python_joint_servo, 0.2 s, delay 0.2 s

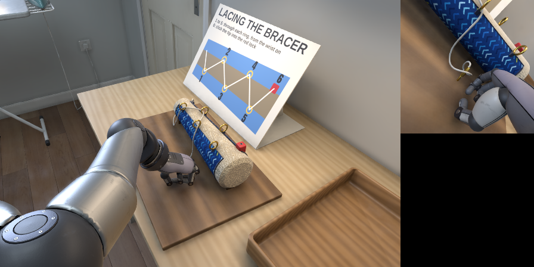R joints 125 67 43 128 52 69 -86, 461 -232 10, 0 0 -100, 90 -43 0, 3, tips 15 30 90, 15 55 91, 5 37 57, -9 35 50. Torso joints 655. Base. Camera 208 -573 509, 52 57 -63, 74 -67 1
arm.servo_j([2.174, 1.178, 0.749, 2.231, 0.901, 1.205, -1.496])
arm.gripper.move(0.003)
arm.move_thumb(0.015, 0.030, 0.090)
arm.move_index(0.015, 0.055, 0.091)
arm.move_middle(0.005, 0.037, 0.057)
arm.move_ring(-0.009, 0.035, 0.050)
torso.move(0.655)
base.move(0.000, 0.000, 0.000)

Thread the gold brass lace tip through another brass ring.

arm.servo_j([2.166, 1.156, 0.755, 2.224, 0.907, 1.204, -1.480])
arm.move_index(0.014, 0.055, 0.092)
arm.move_middle(0.005, 0.037, 0.056)
